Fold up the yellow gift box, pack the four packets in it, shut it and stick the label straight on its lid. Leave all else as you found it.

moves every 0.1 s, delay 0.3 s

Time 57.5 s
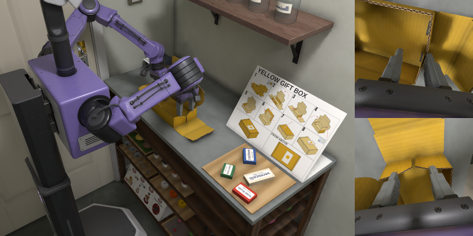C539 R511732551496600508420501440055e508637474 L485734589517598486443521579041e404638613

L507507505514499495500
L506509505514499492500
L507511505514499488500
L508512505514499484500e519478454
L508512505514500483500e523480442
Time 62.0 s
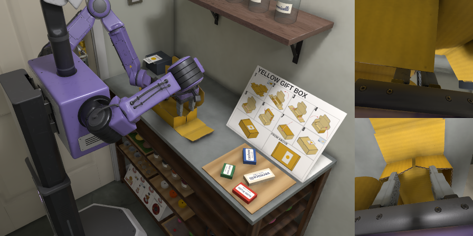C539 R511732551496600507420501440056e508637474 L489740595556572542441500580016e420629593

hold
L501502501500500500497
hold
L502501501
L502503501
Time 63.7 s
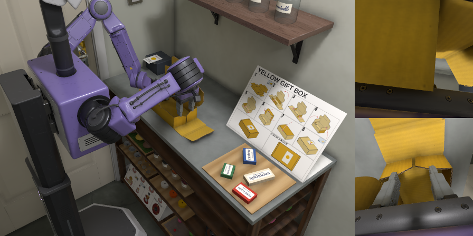C539 R511732551495600508420501440055e509637474 L489742595556572542440500580008e422631595

L500501500500500500500
hold
hold
L500500500
L500498499500500500510
L501496499
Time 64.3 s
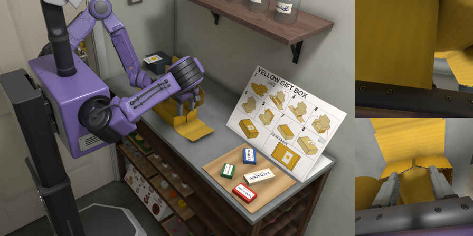C539 R511732551496600508420501440057e508637474 L489742596556572541440500580007e421631595

L501495500
hold
L501498501
L501500501
hold
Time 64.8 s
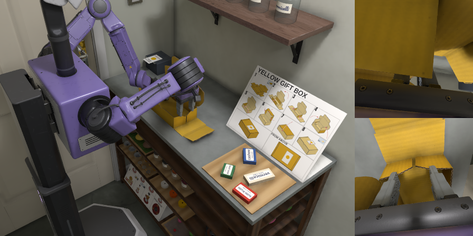C539 R511732551496600507420501440056e508637474 L489740595556572541440500580017e420630594

hold
L502501501500500500497
hold
L502501501500500500497
hold
L501502501500500501497
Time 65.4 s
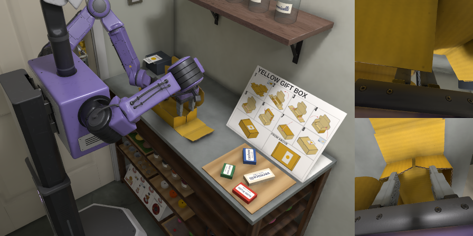C539 R511732551496600507420501440056e508637474 L489740595556572541440500580014e420629594

hold
hold
L502504501
L502508500
L502512500
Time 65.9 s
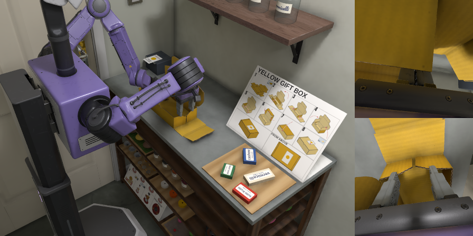C539 R511732551496600507420501440056e508637474 L489740595556572542440500580007e420629594

L502515501
L502518501
L501519501
L501518500e508511501
L500515500e506508501
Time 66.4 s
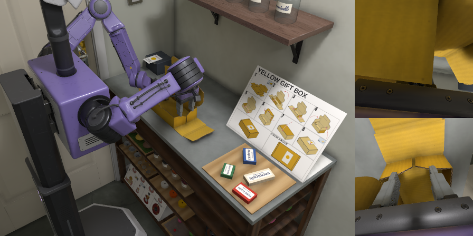C539 R511732551496600507420501440055e509637474 L489742595556571542440500580008e421631595

L500506500e501502500
L500499500e497497500
L500497500499500499500e496497500
hold
L501498499
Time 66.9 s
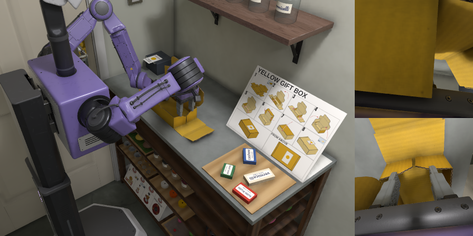C539 R511732551495600507420501440055e509637474 L489743596555572542441499580008e422632594

hold
hold
hold
L500498500500500500516
L498495500500499500500
hold
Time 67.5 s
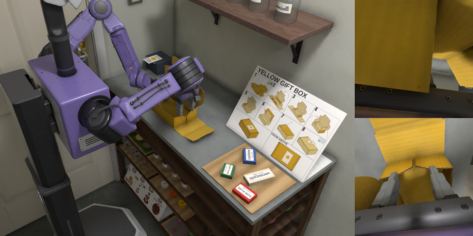C539 R511732551496600507420501440056e508637474 L489742595556572541441500580008e421631594

L499496501
L498490499498500502500
L495480497497500505500
L493470494495500507500
L490465494494500508476
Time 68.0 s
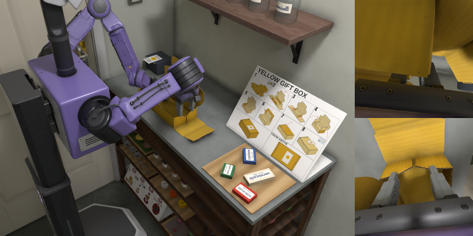C539 R511732551496600507420501440056e508637474 L488741595556572542440500580024e420629594

L487468499492500510500
L483474506489500511500
L480482515486501512500
L479489523484501512500
L477493528483502513500
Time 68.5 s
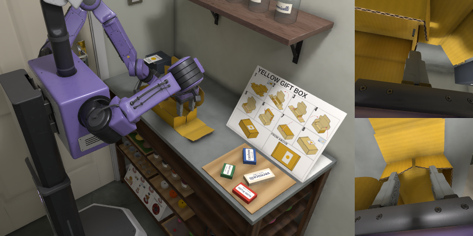C539 R511732551496600507420501440056e508637474 L484729593549579537440500580000e412618588

L476497530482502513500
L474502530481503514500e452537562
L474507529481503514500e460541554
L475512528481503515500e471542543
L476517527482503514500e482539533
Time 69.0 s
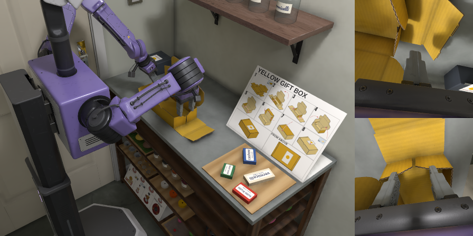C539 R511732551495600507420501440056e508637474 L475724602535592519440506580000e395616598

L481521522484502512500e492534524
L486525517487502510500
L494531509490501506500
L500536502493500502500
L503538498496500499500
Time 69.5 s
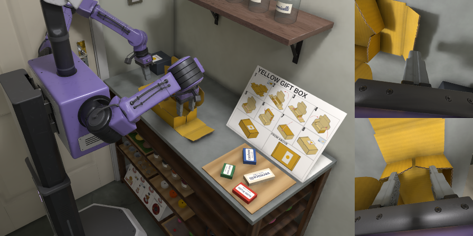C539 R511732551496600507420501440056e508637474 L464728613517598493441516580000e383632615

L506536495497500498500
L509528490
L513519485e517508500
L515510483e517504498
L515505483
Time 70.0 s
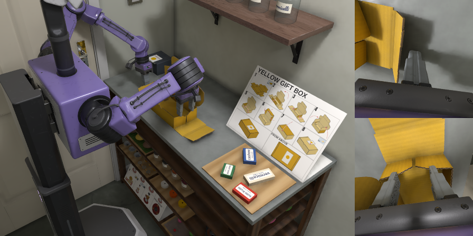C539 R511732551496600507420501440056e508637474 L463741614513598483442522578000e387641620

L512503487499500499500
L509501491498500498500
L506499494495500497500
L505497496493500495500
L504495497490500493500
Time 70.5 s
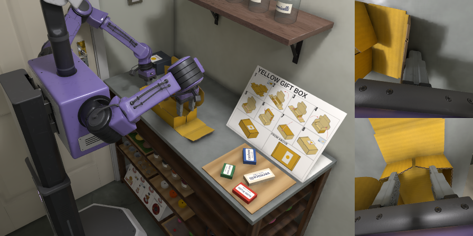C539 R511732551496600507420501440056e508637474 L468746608514597482442523578000e393642619

L505492497489500492500
L506489495488500491500
R501501501 L501501501500500500500
hold
hold
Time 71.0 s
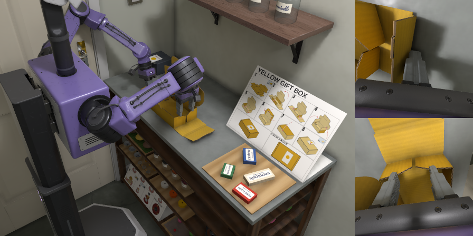C539 R511732551495600507420500440056e508637474 L469745606520594474444533576000e389646622

hold
hold
hold
R500505500
R500508500
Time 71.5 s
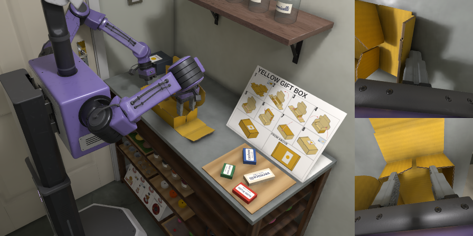C539 R511732551495600507420500440056e508636474 L469745606520594474444533576000e389646621

R500510500
R500513500
hold
hold
hold
hold
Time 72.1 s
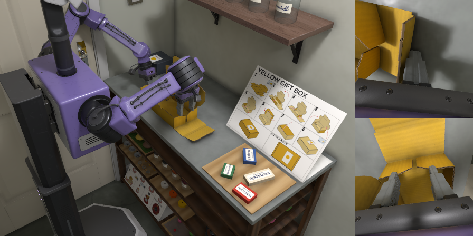C539 R511732551496600508420501440055e508636474 L469745606520594474444533576000e389646621

Le508490494
L501502499e516481488
Le522474483
L502501500e524473480
Le524475479
Le521480481
hold
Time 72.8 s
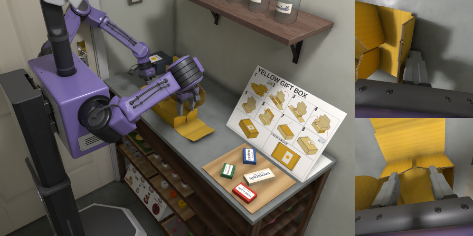C539 R511732551496600507420501440055e508636474 L469745606520594474444533576000e393641619

hold
hold
hold
hold
L503503502504500504500
